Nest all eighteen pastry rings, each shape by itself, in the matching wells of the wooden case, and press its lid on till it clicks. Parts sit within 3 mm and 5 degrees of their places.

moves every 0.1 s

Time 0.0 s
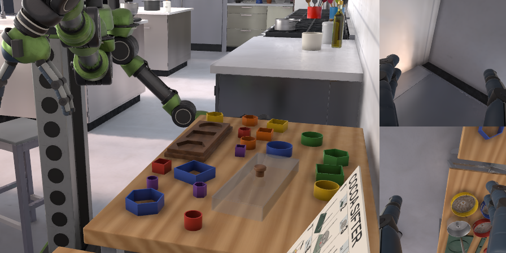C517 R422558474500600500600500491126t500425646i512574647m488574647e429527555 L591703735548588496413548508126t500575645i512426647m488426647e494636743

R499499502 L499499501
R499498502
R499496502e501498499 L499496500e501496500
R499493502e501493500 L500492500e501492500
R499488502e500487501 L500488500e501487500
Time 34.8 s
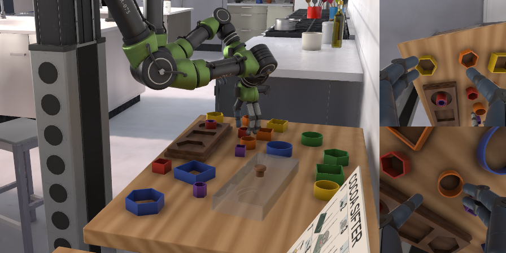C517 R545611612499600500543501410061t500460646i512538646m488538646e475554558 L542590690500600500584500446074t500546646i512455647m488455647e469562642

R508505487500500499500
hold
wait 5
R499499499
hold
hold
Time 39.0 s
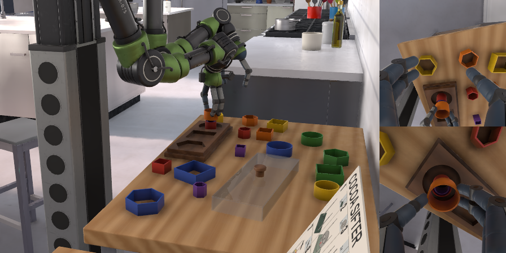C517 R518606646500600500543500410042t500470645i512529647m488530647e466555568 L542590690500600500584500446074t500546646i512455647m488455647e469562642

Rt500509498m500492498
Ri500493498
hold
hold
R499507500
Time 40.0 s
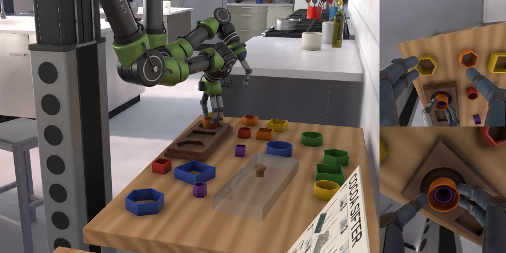C517 R518614647500600500543500410042t500470645i512529646m488530646e466555568 L542590690500600500584500446074t500546646i512455647m488455647e469562642

R498509499
Rt500508499i500494499m500493499
R499502499t500503500i500498500m500498500
Rt500499500i500501500m500501500
Rt500498500i500502500m500502500
Rt500497500i500503500m500503500
Rt500496500i500504500m500504500
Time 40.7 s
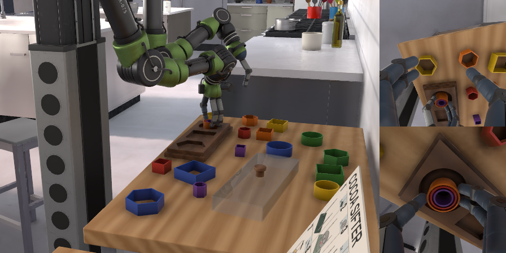C517 R518616647500600500543500410047t500467645i512531646m488532647e466555568 L542590690500600500584500446074t500546646i512455647m488455647e469562642

Rt500494500i500505500m500505500
Ri500505500
Rm500503500
hold
R498498499
R498490499
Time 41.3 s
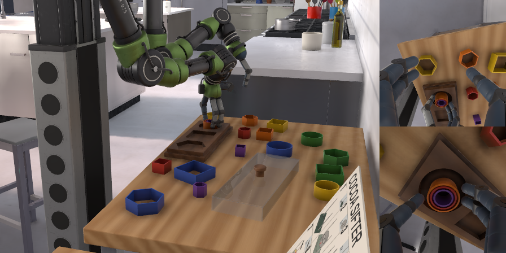C517 R518616647500600500543500410058t500462645i512537646m488537647e466555568 L542590690500600500584500446074t500546646i512455647m488455647e469562642

R499481498
R502472493500502500500
R505470484500506500500t500504500i500496500m500496500
R511478467500512500500t500505500i500495500m500495500
R517489452500517500500t500505500m500495500
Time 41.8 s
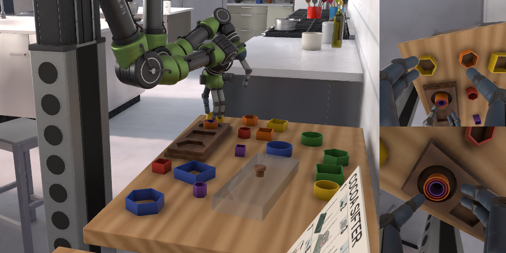C517 R520606642500600501538501407053t500464645i512535646m488534647e465556565 L542590690500600500584500446074t500546646i512455647m488455647e469562642

R521498442500520500500t500505500i500495500m500496500
R522502439500521500500t500507499i500495500m500495499
R522503438499522500500t500502500i500498500m500498500
R522504438499522500500t500506499i500495499m500495499
R522506438499522500500t500498500i500500501m500500501
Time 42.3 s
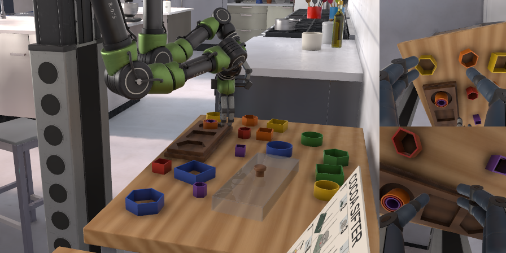C517 R529607617500600501508501400041t500471645i512529646m488529646e458560553 L542590690500600500584500446074t500546646i512455647m488455647e469562642

R522508439499521500500i500501500m500501500
R520510444499520500500
R517510450500517499500i500501500m500501500
R512510462500513499500
R509508473500510499500
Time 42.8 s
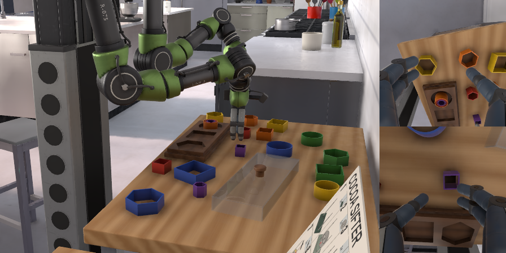C517 R537611595500600501481501402044t500469645i512530647m488530646e454561546 L542590690500600500584500446074t500546646i512455647m488455647e469562642

R504505485
R502502493
hold
R499500499499500500500
hold
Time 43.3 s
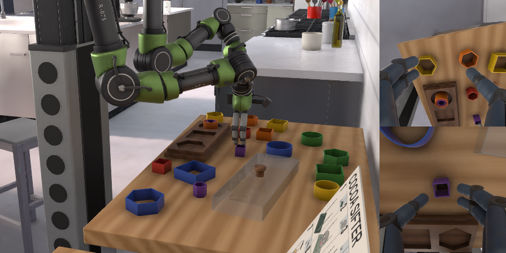C517 R539612591500600501476501403044t500469645i512530647m488530647e453561545 L542590690500600500584500446074t500546646i512455647m488455647e469562642

R499499500
hold
R500503500
R500510501
R500515501500499500500
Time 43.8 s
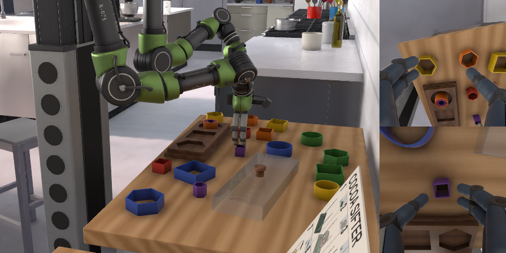C517 R539613591500600500476500403044t500469645i512530647m488530647e453561546 L542590690500600500584500446074t500546646i512455647m488455647e469562642

R499518501
R499516500t500501500i500498500m500498500
R499512500t500508499i500493499m500493499
R498507500t500503500i500498500m500498500
R499503500t500510498i500492498m500492498
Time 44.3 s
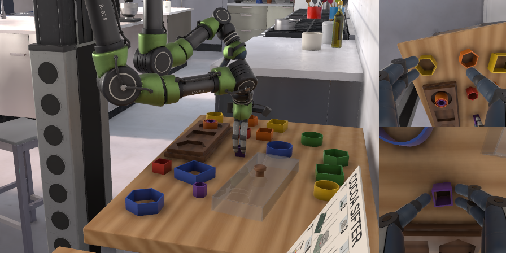C517 R539619592500600500477500403036t500473645i512526646m488526646e454561546 L542590690500600500584500446074t500546646i512455647m488455647e469562642

Rt500498501i500501501m500501501
R499500499
Rt500502501i500497501m500497501
Rt500504500i500495500
Rt500505500i500494500m500494500
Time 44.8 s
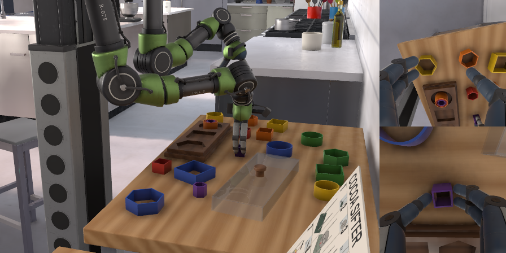C517 R539620592500600500477500403030t500476645i512523647m488523647e454561546 L542590690500600500584500446074t500546646i512455647m488455647e469562642

Ri500498499m500498499
Rt500510497i500492498m500492498
Rt500518493i500486495m500486495
R499494500t500519492i500486495m500486495
R499484500t500517493i500486495m500486495
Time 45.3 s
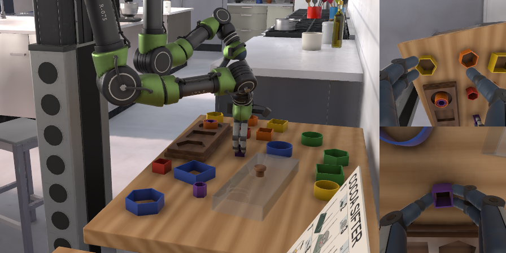C517 R539620592500600500477500403024t500479644i512521646m488521646e454561546 L542590690500600500584500446074t500546646i512455647m488455647e469562642

R495474504t500515495
R487467511500501500500
R475469522500503500500m500486496
R463476533500504500500
R455485542500505500500
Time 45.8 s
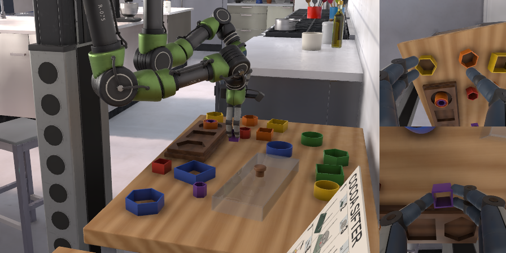C517 R533608598500600500475500403024t500479644i512521646m488521646e450562545 L542590690500600500584500446074t500546646i512455647m488455647e469562642

R450492546500505500500t500514495i500487496m500487496
R451495546501505500500
R454497542501504500500i500488496m500488496
R462498535501503500500
R471499526501502500500
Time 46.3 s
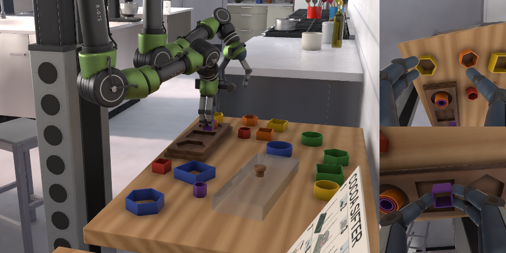C517 R515606615500600500469500405024t500479644i512521646m488521646e443562544 L542590690500600500584500446074t500546646i512455647m488455647e469562642

R481500517501502500500
hold
hold
R498499500
hold
hold
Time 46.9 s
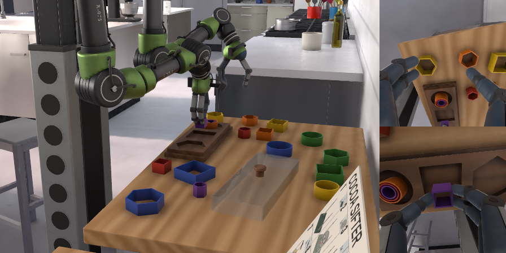C517 R509606621500600500467500406024t500479644i512521646m488521646e443562544 L542590690500600500584500446074t500546646i512455647m488455647e469562642

R499501501499499502500
R500503501498499503500
R500508502498499503500
R500513501
R499518500499500501500
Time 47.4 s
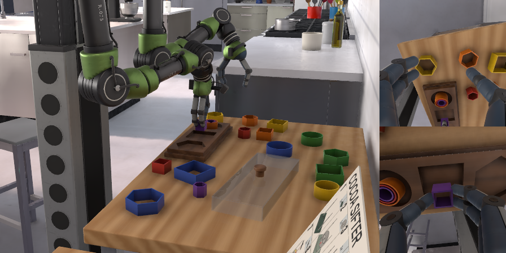C517 R509609622497600498468497405024t500479644i512521646m488521646e444562545 L542590690500600500584500446074t500546646i512455647m488455647e469562642

R499520499t500513496
R499518499
R499514499
R499510499
Rt500510497i500491497m500491497
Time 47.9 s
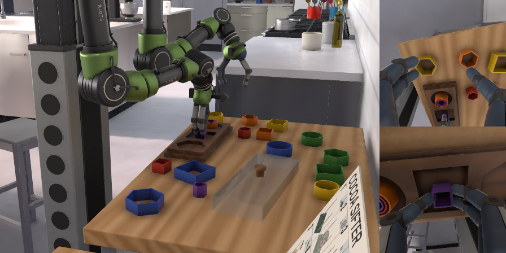C517 R509616621496600498468497405024t500479645i512521646m488521646e444562545 L542590690500600500584500446074t500546646i512455647m488455647e469562642

Rt500503499i500497499m500497499
Rt500499500i500501500m500501500
Rt500498500i500502500m500502500
Rt500497500i500503500m500503500
Rt500496500i500504500m500504500
Rt500494500i500505500m500506500
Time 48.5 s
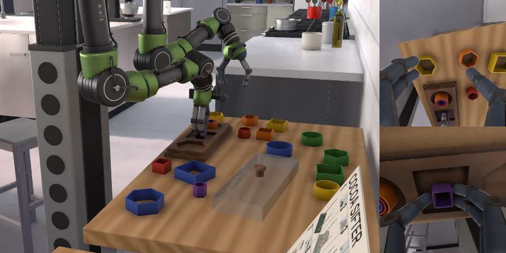C517 R509616621496600498468497405033t500474645i512525646m488525647e444562545 L542590690500600500584500446074t500546646i512455647m488455647e469562642

hold
Rt500497501i500503500m500503500
hold
R499498500
R499490499
R498481498
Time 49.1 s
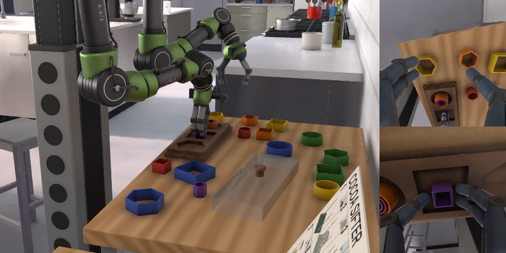C517 R509616621496600498468497405041t500470646i512528647m488528647e444562545 L542590690500600500584500446074t500546646i512455647m488455647e469562642

R496473493
R492471485501501499500t500496500i500504500m500504500
R485478470501502498500t500494500i500507500m500507500
R478488455501504498500t500494500i500506500m500506500
R473497445501504499500
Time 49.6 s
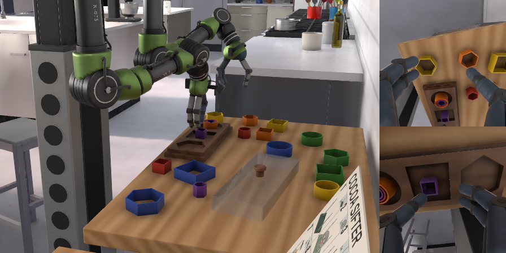C517 R506606613498600499466499406051t500466646i512533647m488533647e438562539 L542590690500600500584500446074t500546646i512455647m488455647e469562642

R471501442501505499500
R471502441500504499500
R471503441500505499500
R472504442500504499500
R472505442500505499500
